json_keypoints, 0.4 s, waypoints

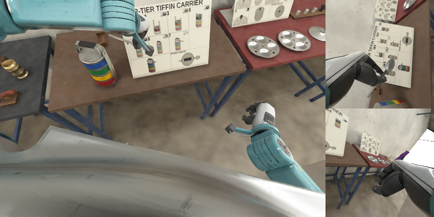R 386 -240 132, 41 3 -91, 82 -45 35, 13, tips 15 33 124, 21 61 125, 5 60 125. L 504 201 258, 13 32 -94, -98 19 -8, 0, tips 15 -37 125, 16 -56 126, 6 -44 70. Base. Camera 104 15 618, 43 10 -90, 23 -97 0
{"right": {"points": [336.8, -244.2, 241.4, 372.8, -232.7, 126.3, 399.8, -247.6, 138.0], "thumb": [15.0, 32.6, 124.3], "index": [21.2, 60.7, 125.2], "middle": [4.5, 60.3, 125.0]}, "left": {"points": [487.5, 162.7, 370.6, 493.9, 203.0, 257.3, 513.5, 199.2, 258.8], "thumb": [15.3, -36.8, 124.7], "index": [16.1, -55.9, 125.8], "middle": [6.3, -43.8, 69.6]}, "base": [0.0, 0.0, 0.000]}

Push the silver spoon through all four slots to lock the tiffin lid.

{"right": {"points": [337.0, -244.4, 241.2, 373.0, -232.9, 126.1, 399.9, -247.7, 137.7], "thumb": [14.9, 32.7, 124.3], "index": [21.2, 60.8, 125.2], "middle": [4.5, 59.7, 124.9]}, "left": {"points": [487.9, 154.7, 325.0, 487.5, 195.4, 211.7, 507.4, 195.0, 213.2], "thumb": [15.9, -41.4, 123.8], "index": [16.4, -51.6, 125.1], "middle": [6.3, -43.7, 69.4]}}
